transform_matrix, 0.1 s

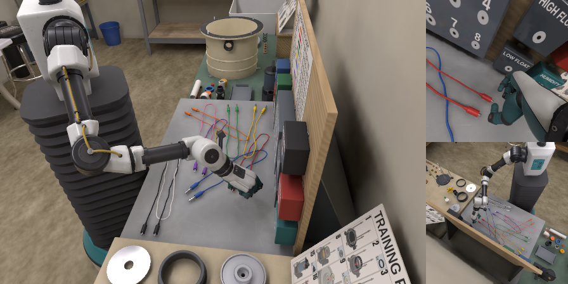R 419 -536 825, 8 12 -99, 83 -56 0, 19, tips 17 23 106, 17 69 108, 6 44 75, -10 40 66, -21 39 60. Base. Camera 123 -1119 1583, 25 73 -64, 93 -36 -5
matrix: 0.558 0.826 0.080 0.419 0.817 -0.563 0.123 -0.536 0.147 -0.003 -0.989 0.825; gripper: 0.019; thumb: 0.017 0.023 0.106; index: 0.017 0.069 0.108; middle: 0.006 0.044 0.075; ring: -0.010 0.040 0.066; little: -0.021 0.039 0.060
base: 0.000 0.000 0.000

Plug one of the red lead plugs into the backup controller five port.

matrix: 0.564 0.822 0.083 0.425 0.814 -0.570 0.114 -0.529 0.141 0.003 -0.990 0.814; gripper: 0.018; index: 0.017 0.068 0.108; ring: -0.010 0.041 0.066
